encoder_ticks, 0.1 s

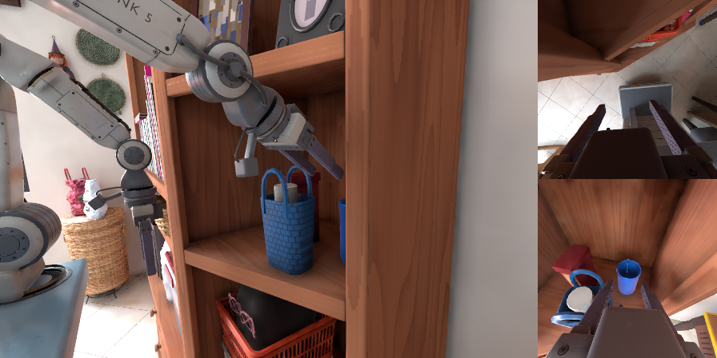R joints -8 -3 118 7 11 -7, 768 -112 209, 80 13 -59, 15 -99 -1, 50. L joints -5 -8 146 0 41 5, 489 165 6, 0 0 -100, 0 -100 0, 80. Torso joints 649. Camera 453 -460 272, 50 85 -16, 86 -51 -5
1959,2013,3393,2129,2171,1969,50,1987,1959,3714,2048,2519,2109,80,649

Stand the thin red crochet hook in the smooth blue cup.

1963,2012,3392,2146,2181,1952,50,1986,1959,3714,2048,2519,2109,80,649
